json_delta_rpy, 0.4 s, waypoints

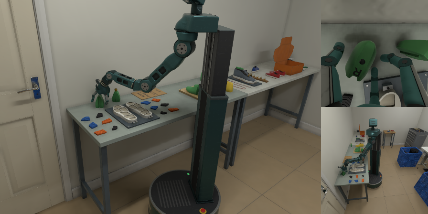R 563 -336 43, -2 -34 -94, -100 7 0, 75, tips 0 -86 152, 22 13 152, -22 13 152. Base. Camera 449 1389 776, -16 -90 -42, -99 16 3

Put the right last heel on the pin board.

{"arm": {"position": {"x": 0.0, "y": -0.1, "z": -9.5}, "rotation": {"roll": 0.0, "pitch": -0.1, "yaw": 0.1}, "grip": 0.50, "thumb": {"thumb_x": 0.0, "thumb_y": 0.1, "thumb_z": -0.4}, "index": {"index_x": 0.5, "index_y": -0.3, "index_z": 0.1}, "middle": {"middle_x": -0.5, "middle_y": -0.3, "middle_z": 0.1}}, "base": {"forward": -0.2, "left": 0.0, "turn_left": 0.0}}
